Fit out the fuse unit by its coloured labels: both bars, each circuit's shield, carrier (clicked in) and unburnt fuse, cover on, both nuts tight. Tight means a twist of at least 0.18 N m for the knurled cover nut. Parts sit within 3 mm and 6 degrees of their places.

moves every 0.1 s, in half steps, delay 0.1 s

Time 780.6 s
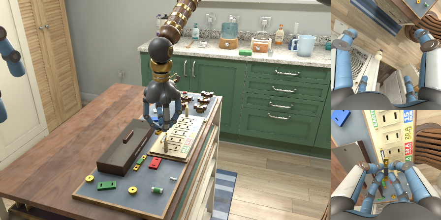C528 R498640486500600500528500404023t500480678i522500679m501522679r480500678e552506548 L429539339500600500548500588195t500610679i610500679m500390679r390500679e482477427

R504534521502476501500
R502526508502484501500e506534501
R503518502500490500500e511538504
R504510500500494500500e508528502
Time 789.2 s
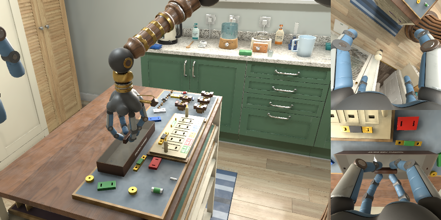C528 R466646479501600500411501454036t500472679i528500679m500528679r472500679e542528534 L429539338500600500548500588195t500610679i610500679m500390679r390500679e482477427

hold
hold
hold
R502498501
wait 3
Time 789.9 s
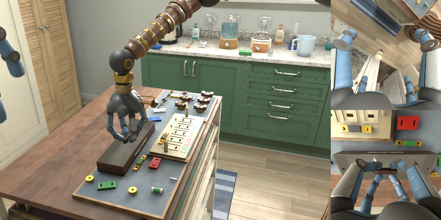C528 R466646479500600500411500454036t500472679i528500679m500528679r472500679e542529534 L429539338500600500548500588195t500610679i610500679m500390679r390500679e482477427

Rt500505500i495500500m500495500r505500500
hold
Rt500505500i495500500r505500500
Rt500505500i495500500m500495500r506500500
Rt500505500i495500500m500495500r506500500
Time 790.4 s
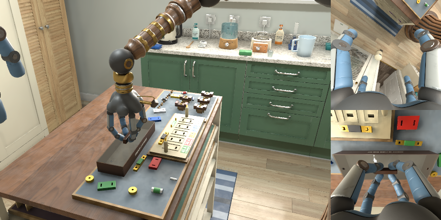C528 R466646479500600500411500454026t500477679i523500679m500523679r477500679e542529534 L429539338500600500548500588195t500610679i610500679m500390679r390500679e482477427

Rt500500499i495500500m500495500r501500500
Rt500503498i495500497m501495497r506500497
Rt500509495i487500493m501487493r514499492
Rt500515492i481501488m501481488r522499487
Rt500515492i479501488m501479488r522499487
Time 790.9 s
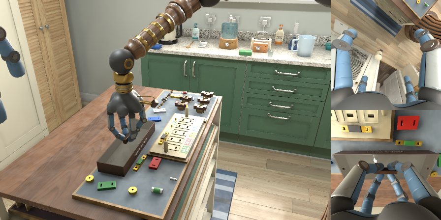C528 R466646479500600500411500454020t500480678i519499678m499520679r480501679e542529534 L429539338500600500548500588195t500610679i610500679m500390679r390500679e482477427

Ri481503488r521497487
Ri482504489m502481489
Rr520495488
Ri483505490m503482489r520494488
hold
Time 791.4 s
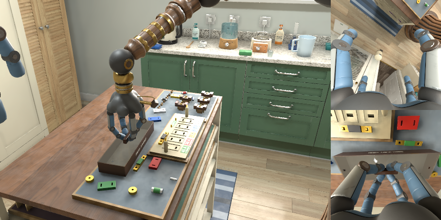C528 R466646479500600500411500454017t500482677i517498677m498518677r481502678e542529534 L429539338500600500548500588195t500610679i610500679m500390679r390500679e482477427

hold
hold
R504496500i483506490r520493488
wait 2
R502496501i483507490m504482489r520492488
hold
R502494501
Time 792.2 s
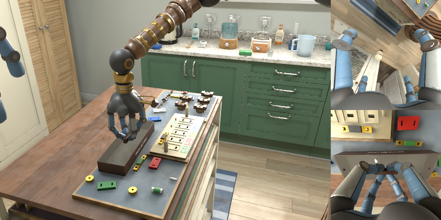C528 R466646479500600500411500454017t500482678i517498677m498518677r481502678e542529534 L429539338500600500548500588195t500610679i610500679m500390679r390500679e482477427

R500486500i483508490r520491488
R494478506e493488496
R473480524500502500500e491488492
R449486542e485500482
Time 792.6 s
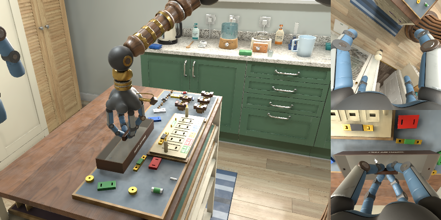C528 R464643481500600500411500454017t500482678i517498677m498518677r481502678e542527534 L429539338500600500548500588195t500610679i610500679m500390679r390500679e482477427

R428492558500504500500t499513493m505482489r520490488e477510471
R415496569500504500500e471518458
R421504566500504500500e469526450
R438510552t499513492i484509490m506482489r520489487e471526449
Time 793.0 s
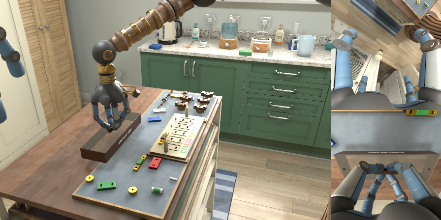C528 R448643494501600500410501457017t500481678i517498677m498518677r481502678e538528529 L429539338500600500548500588195t500610679i610500679m500390679r390500679e482477427

R461520533501502503500e477528455
R480526519502502504500e484528463
R496522507e489520475
R502516501t499513493i484510491m507482490r520488488
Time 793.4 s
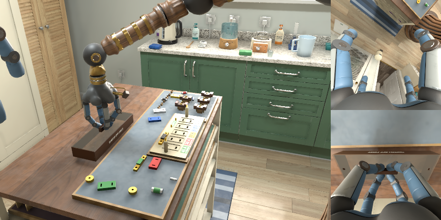C528 R440648501501600500409501458017t500481677i517498677m498518677r481501678e533533521 L429539338500600500548500588195t500610679i610500679m500390679r390500679e482477427

R503508499
R503504499
R503502499
hold
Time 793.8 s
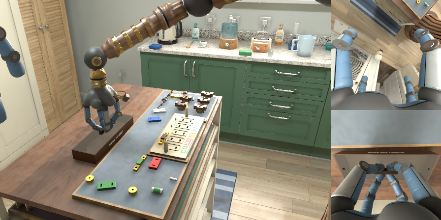C528 R439650501500600500409500458017t500481678i517498677m498518677r481501678e533534520 L429539338500600500548500588195t500610679i610500679m500390679r390500679e482477427

R504498500
R504498500
Rt499513492i484511490m508482489
Rt499514492
Rt499510494i488504493m504486492r516496491
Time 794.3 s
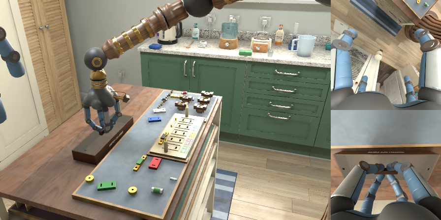C528 R439651501500600500409500458017t500481678i517498677m498518677r481501678e533535519 L429539338500600500548500588195t500610679i610500679m500390679r390500679e482477427

Rt500503499i496503498m502495498r505497498
Rt500499500i501500500m500501500r499500500
Rt500498500i501501500r499499500
Rt500498500i502501500m500502500r498499500
Rt500498500i502501500m501502500r498499500
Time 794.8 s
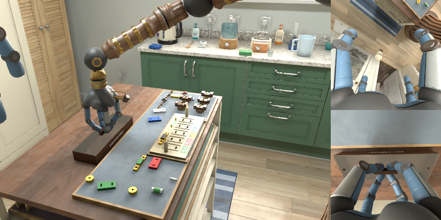C528 R439651501500600500409500458022t500479678i519497678m497520678r479502679e533535519 L429539338500600500548500588195t500610679i610500679m500390679r390500679e482477427

Rt500495500i507501500m501506500r494498500
Rt500493500i508502500m502506500r493498499
Rt500495501i507502501r495498500
Rm502503501
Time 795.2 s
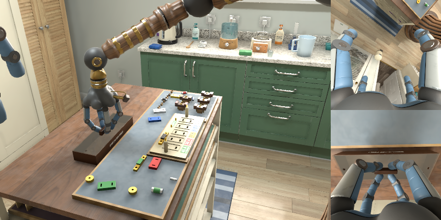C528 R439651501500600500409500458032t500473678i525499678m498525678r474501678e533535520 L429539338500600500548500588195t500610679i610500679m500390679r390500679e482477427

Rm501502501
hold
hold
R504486500
R505472498
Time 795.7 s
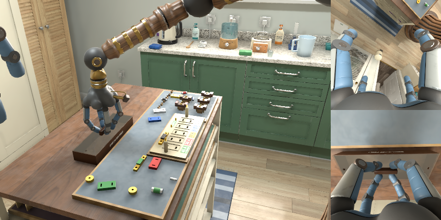C528 R440651501500600500409500458036t500472679i528500679m500527679r472500679e533535520 L429539338500600500548500588195t500610679i610500679m500390679r390500679e482477427

R509454492500490500500
R522446478500476500500
R546462450500454500500e510472527
R568484424498432499500e511480522
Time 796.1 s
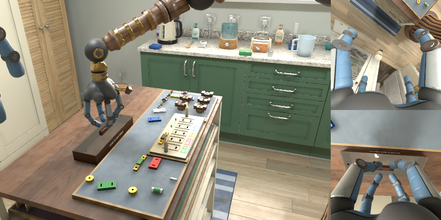C528 R443641497500600501415500447036t500472679i528500679m500527679r472500679e535530525 L429539338500600500548500588195t500610679i610500679m500390679r390500679e482477427

R580498412499420497500e511486518
R580498412500418500500e505490512
R580500412498420499500e502492505
R578500411499420497500e494492494
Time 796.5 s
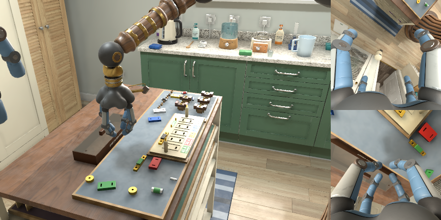C528 R461641476499600500466500406036t500472679i528500679m500527679r472500679e538524531 L429539338500600500548500588195t500610679i610500679m500390679r390500679e482477427

R576506414499422497500e489498487
R569512422499428497500e488502484
R554522441498442499500e488510481
R537532459500454500500
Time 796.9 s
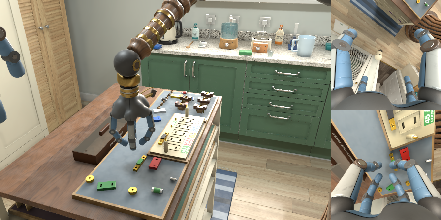C528 R474643461500600500514500401036t500472679i528500679m500527679r472500679e536522529 L429539338500600500548500588195t500610679i610500679m500390679r390500679e482477427

R524534474500466500500
R514530487498476499500
R506520497498484499500
R504512500500490500500
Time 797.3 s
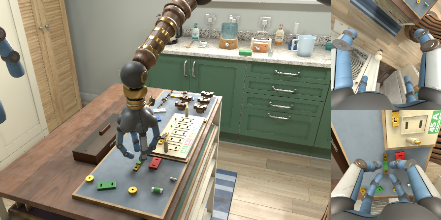C528 R478650456500600500539500408036t500472679i528500679m500527679r472500679e534526526 L429539338500600500548500588195t500610679i610500679m500390679r390500679e482477427

R504508500500494500500
hold
hold
R502500501
hold
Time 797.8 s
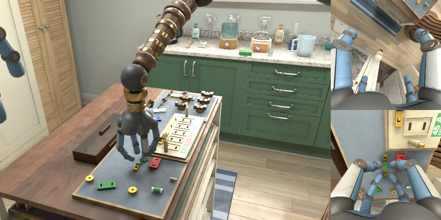C528 R478651456500600500541500409036t500472679i528500679m500527679r472500679e534527525 L429539338500600500548500588195t500610679i610500679m500390679r390500679e482477427

hold
hold
R503502502
R502506504500498500500
R502516504
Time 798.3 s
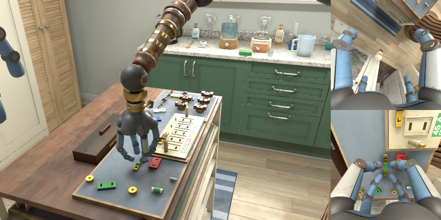C528 R478652456500600500541500409036t500472679i528500679m500527679r472500679e534527525 L429539338500600500548500588195t500610679i610500679m500390679r390500679e482477427

R502522501
R502520501
R502514501
hold
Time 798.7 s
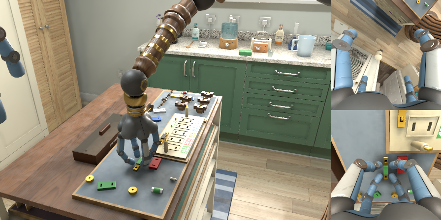C528 R478656456501600500542500409036t500472679i528500679m500527679r472500679e535530524 L429539338500600500548500588195t500610679i610500679m500390679r390500679e482477427

hold
hold
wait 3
Rt500505500i496500500m500495500r504500500
hold
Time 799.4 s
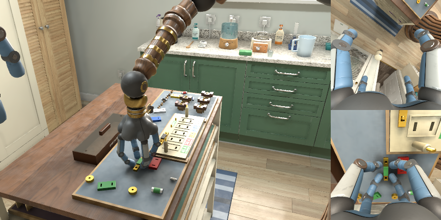C528 R478657456500600500542500409036t500472679i528500679m500527679r472500679e535531524 L429539338500600500548500588195t500610679i610500679m500390679r390500679e482477427

Rt500506500i495500500m500495500r505500500
Rt500506500i495500500m500495500r505500500
Rt500506500i495500500m500494500r505500500
Rt500500499i499500500m500499499r505500500
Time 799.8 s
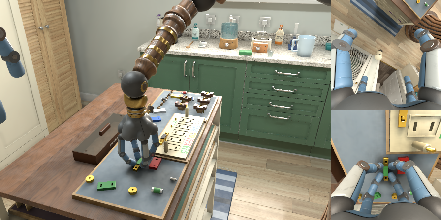C528 R478657456500600500542500409024t500479680i523500679m500523680r477500679e535531524 L429539338500600500548500588195t500610679i610500679m500390679r390500679e482477427

Rt500503498i496500498m500495497r504500498
Rt500505496i493499496m500493495r506501496
Rm499493497r505501497
Rt500505498i494499497
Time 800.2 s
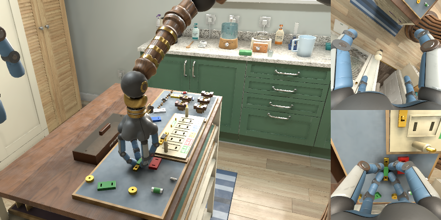C528 R478657456501600500542500409021t500480678i522501679m501521678r479499678e535531524 L429539338500600500548500588195t500610679i610500679m500390679r390500679e482477427

hold
hold
R503488499i494498497r505502497e497490501
R505476503
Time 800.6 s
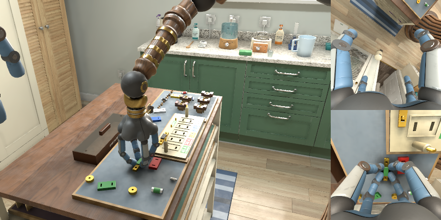C528 R478657456501600500542500409021t500480679i522501679m501521679r479499679e535531524 L429539338500600500548500588195t500610679i610500679m500390679r390500679e482477427

R509460517
R519452536i495497497
R533460567500498500500e538462558
R548476594e555468570
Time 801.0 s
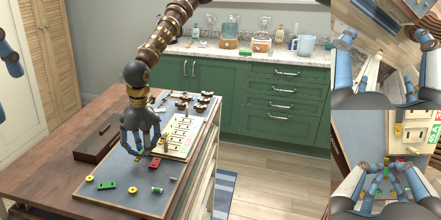C528 R480649462500600500542500409021t500480679i522501678m501521679r479499678e537525529 L429539338500600500548500588195t500610679i610500679m500390679r390500679e482477427

R555490609500498500500e568476575
R556498612e571480570
R556500612500498500500e572482564
R554498611i494496497m498495497r504503498e574476560
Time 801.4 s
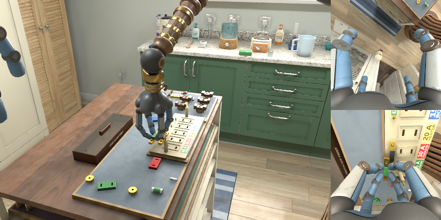C528 R492647485499600500544500410021t500480679i522501678m501521679r479499678e551519545 L429539339500600500548500588195t500610679i610500679m500390679r390500679e482477427

R554498607501498498500e572480552
R551498600501498498500e568478546
R544498585e556482534
R535498568e542486524
